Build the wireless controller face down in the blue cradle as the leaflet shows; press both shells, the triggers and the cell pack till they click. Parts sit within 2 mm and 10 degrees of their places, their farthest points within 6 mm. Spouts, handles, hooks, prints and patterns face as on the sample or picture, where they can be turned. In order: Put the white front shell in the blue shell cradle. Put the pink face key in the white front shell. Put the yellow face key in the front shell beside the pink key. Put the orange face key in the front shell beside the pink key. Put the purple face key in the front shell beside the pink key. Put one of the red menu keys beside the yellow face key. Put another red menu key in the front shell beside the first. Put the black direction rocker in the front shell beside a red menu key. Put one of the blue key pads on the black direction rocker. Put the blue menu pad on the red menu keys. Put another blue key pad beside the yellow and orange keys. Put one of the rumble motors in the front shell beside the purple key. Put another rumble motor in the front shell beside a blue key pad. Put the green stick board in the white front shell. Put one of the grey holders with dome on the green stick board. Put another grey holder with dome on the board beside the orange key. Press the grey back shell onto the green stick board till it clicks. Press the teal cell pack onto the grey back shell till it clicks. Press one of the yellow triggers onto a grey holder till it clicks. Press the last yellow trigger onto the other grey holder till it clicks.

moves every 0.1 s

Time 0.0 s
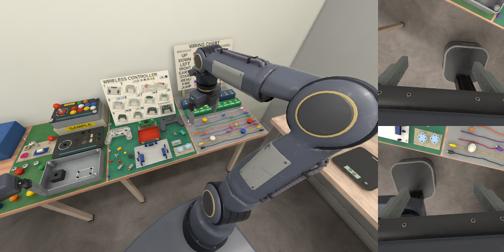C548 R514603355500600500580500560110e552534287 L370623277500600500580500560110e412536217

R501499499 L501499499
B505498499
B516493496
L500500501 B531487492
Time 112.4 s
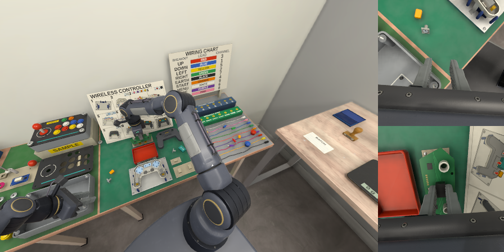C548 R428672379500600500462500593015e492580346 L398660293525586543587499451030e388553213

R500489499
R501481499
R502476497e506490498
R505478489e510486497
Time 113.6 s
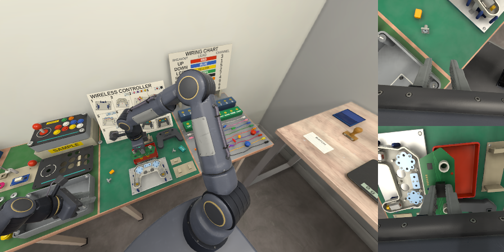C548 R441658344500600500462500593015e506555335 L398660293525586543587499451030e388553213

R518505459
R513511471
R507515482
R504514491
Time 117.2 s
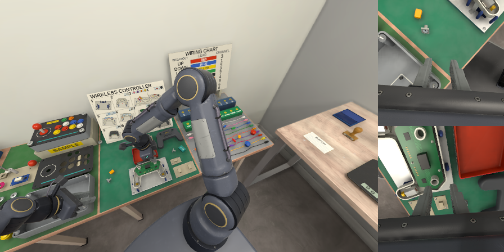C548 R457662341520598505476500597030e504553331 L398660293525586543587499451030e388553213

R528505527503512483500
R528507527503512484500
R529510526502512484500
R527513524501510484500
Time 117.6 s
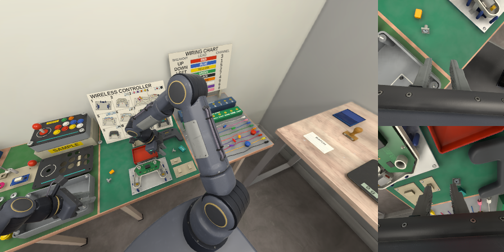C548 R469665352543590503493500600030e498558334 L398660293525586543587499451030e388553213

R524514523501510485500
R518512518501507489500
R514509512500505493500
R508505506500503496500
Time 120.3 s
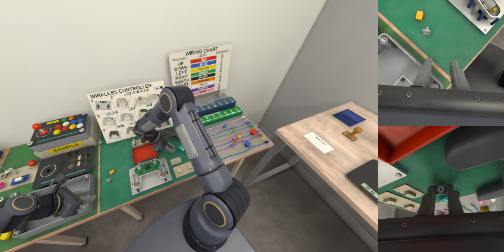C548 R477677360558581497506500600019e491570340 L397660295525586543587499450030e388553215

R497480495501507507500 L497502531
R494482493501509510500 L496505536
R493486491502511513500 L496507535
R492489490503513514500 L497506527
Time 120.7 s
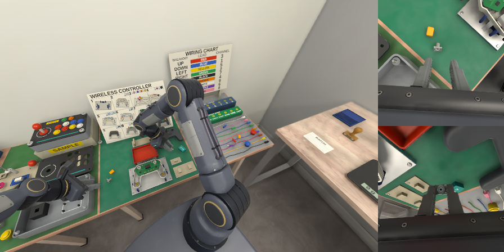C548 R475670358546588492517500598019e498563338 L395662309526587543587499450030e384558226

R492490489503514515500 L498504517
R492490489504514515500 L500501507
R492490489505514515500
R491491489506513514500
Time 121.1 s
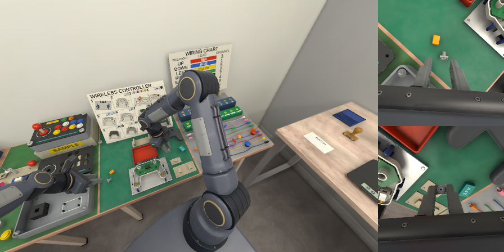C548 R471666354525596491537500593019e508555335 L395663314525587543587499450030e383560230

R491492490506513514500
R491493490507513513500
R492493489508514513500
R492494489508514513500
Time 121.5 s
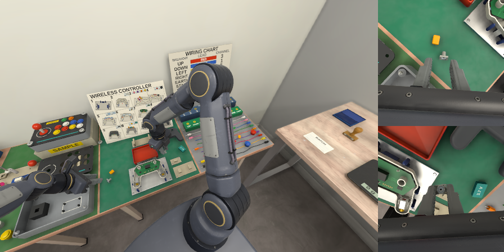C548 R467663350505600498554499584019e514548329 L395663314525587543587499451030e383560230

R491494489508513513500
R491495489510513512500
R491495489511513511500
R492496489511514511500
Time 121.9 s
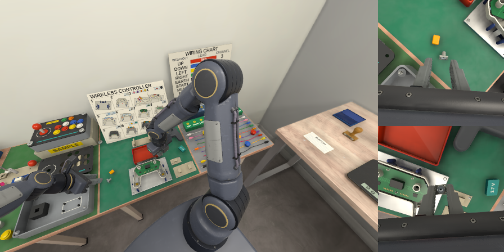C548 R463661345489599512569499572019e516542321 L395663314525587543587499451030e383560230

R492497490511514510500
R492498490510512509500e475489468
R493499490510511508500e468492463
R494500491509511507500e458495450
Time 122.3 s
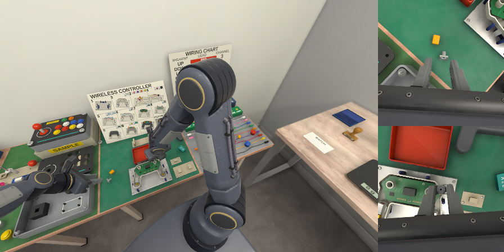C548 R460661342479593529581499559019e506537307 L395663314525587543587499451030e383560230

R494500491508510506500e445502432
R495499492508509505500
R495498493510510505500
R493499494511510505500
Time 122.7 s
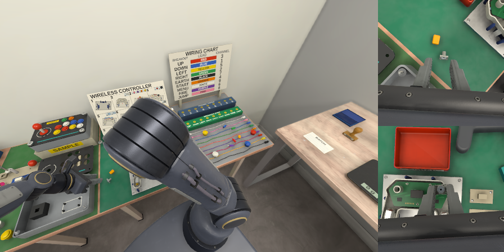C548 R458661338478587543588499547019e483542275 L395663314525586543587499451030e383560230

R494501494510509505500
R496505496507506504500
R498506498504504502500
hold
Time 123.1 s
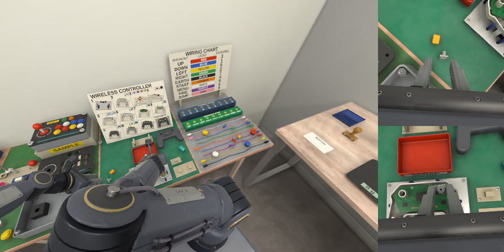C548 R455662337478581554593500538019e471555254 L395663314525586543587499451030e383560230

hold
R502500499
hold
R502500500
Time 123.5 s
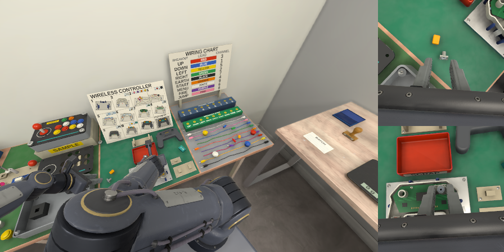C548 R455663337478581555593499538019e471556254 L395663314525586543587499451030e383560230

R503501501499500500500
R504502501
R503503501
R502504500
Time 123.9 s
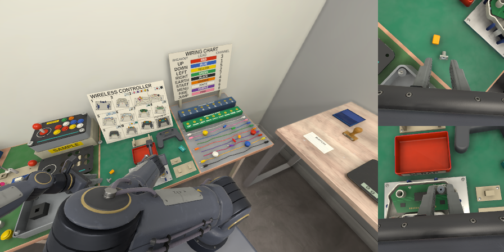C548 R456664337479581554593500538019e470556254 L395663314525586543587499451030e383560230

R501505500
R501505500
R501504500
R501504499
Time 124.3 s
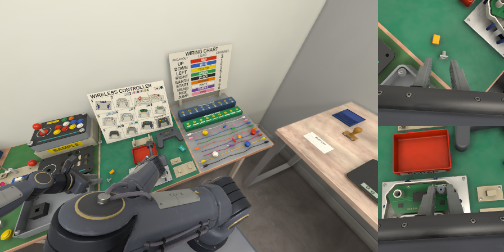C548 R456666337479581554593500538019e468559253 L395663314525586543587499451030e383560230

R501504499
R501503500
hold
R502500500
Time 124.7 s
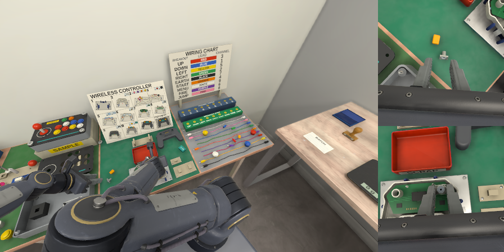C548 R456667337478581554593500538019e466561253 L395663314525586543587499451030e383560230

hold
hold
R501500500500500500510
R501500500500500500507
hold
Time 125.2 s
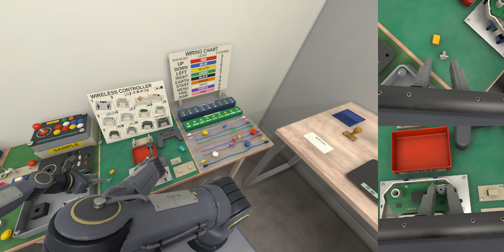C548 R456667337479581554593499538025e466561253 L395663314525586543587499451030e383560230

hold
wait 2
R501497500 L503503501
R501494500 L507510504
R502489501 L511516507
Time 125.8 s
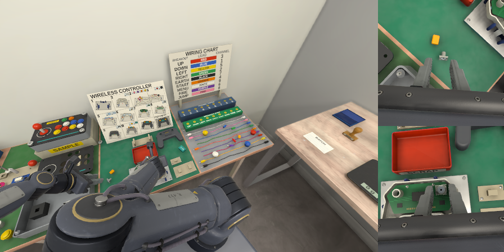C548 R456666337479581554593499538026e467560253 L396665314525586543587499451030e383561232

R503484503500499500500e515481508 L512520508500500500500
R506484508499497500540 L510517506
R511489516498494500540 L506508503
R516493527496490499540
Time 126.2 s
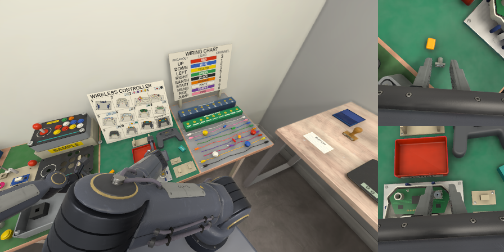C548 R458661341476582552591500542026e472553260 L399671317526586543587499451030e381564237

R521495536495487498540e502488556
R525497544495484497540e506489566
R527499545495483496527e509494567
R528501547495483496500e511499567
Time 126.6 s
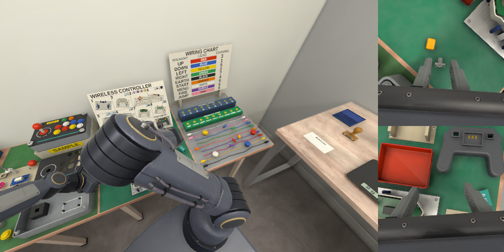C548 R467660357470587540580500560083e474548285 L399671317525586543587499451030e381564237

R527503546496483496500e508507561
R527505544496484496500e506513556
R524506538496486496500e504516546
R518505529497489497500
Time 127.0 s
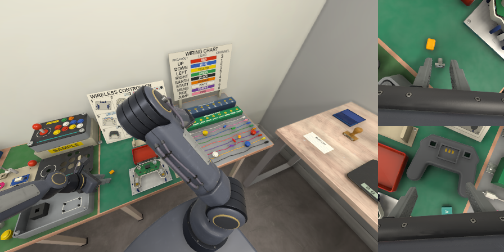C548 R477662375468591527564500577082e477553308 L399671317525586543587499451030e381564237

R512504519499493498500
R507502510500496499500
hold
hold
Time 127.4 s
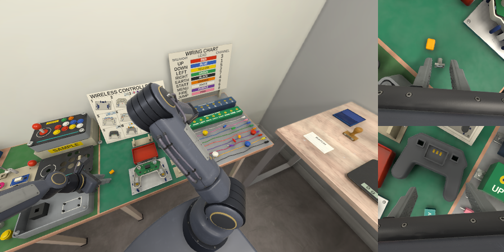C548 R481663381468592523558500581082e478555314 L399671317525586543587499451030e381564237

hold
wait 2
R500500500
hold
R500499499
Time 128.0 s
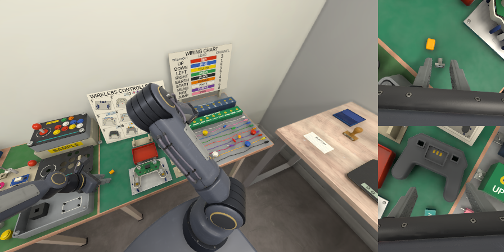C548 R480663381468592523558500581082e478556314 L399671317525586543587499451030e381564237

R500499499
hold
L500500499
L500505499500501500500
L500511500500502501500
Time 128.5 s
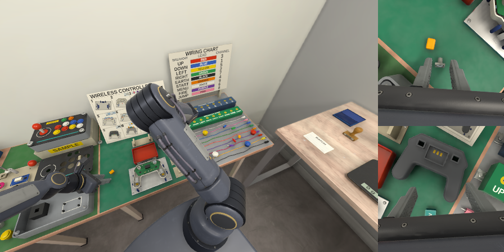C548 R480663381468592523558500581082e478555314 L399672317526586543587499450030e381565237

L500514500
L500514499
L501511499
L501506499
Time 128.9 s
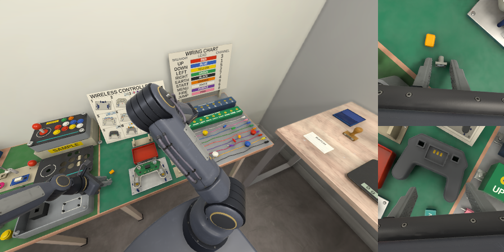C548 R480663381468592523558500581082e478556314 L399678317526587543586500449030e379568240

L501502500
hold
hold
L500500499500500500483
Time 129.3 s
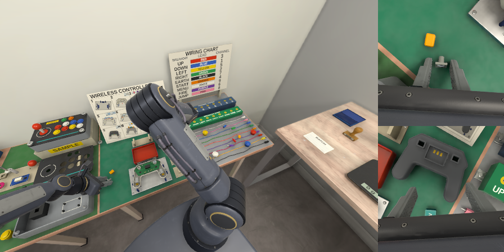C548 R480663381468592523558500581082e478555314 L399679317526587543586500449030e379569240

hold
hold
hold
hold
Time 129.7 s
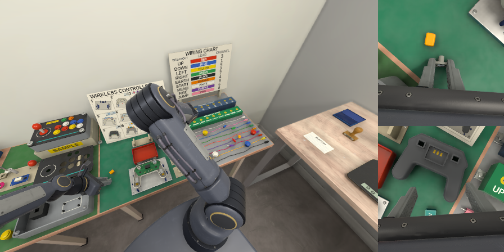C548 R480663381468592523558500581082e478555314 L399679317526587543586500449019e379569240

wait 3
R501499500499498499500 L502494500
R502499501499496499500 L502488500500501500500
R503499503498492497500 L504481500498505501500
R503498505498488496500 L505478501496508503500
